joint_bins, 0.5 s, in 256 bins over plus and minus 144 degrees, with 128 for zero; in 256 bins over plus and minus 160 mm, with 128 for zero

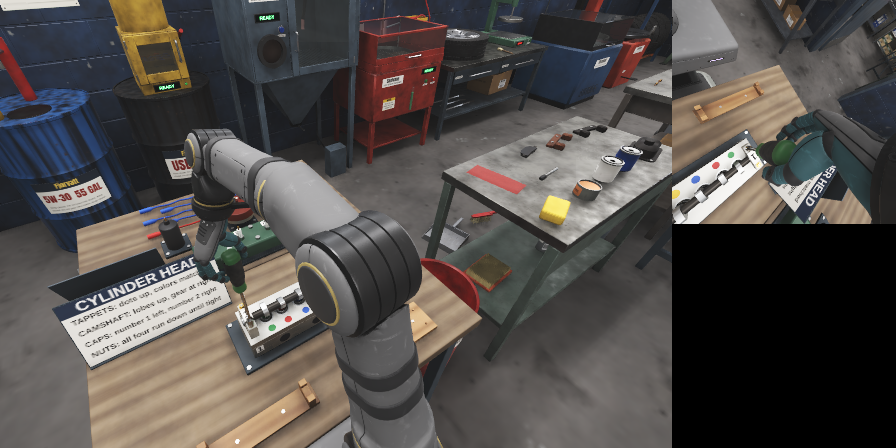R joints 8 15 15 85 11 82 -98, 452 51 308, 9 -37 -92, -20 90 -39, 39, tips 12 14 105, 20 65 106, 5 65 105. Torso joints 593. Base. Camera 11 113 754, 64 -41 -65, -54 -84 0

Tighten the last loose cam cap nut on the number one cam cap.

129 130 134 126 118 136 86 124 128 128 128 128 128 128 128 128 128 128 128 128 128
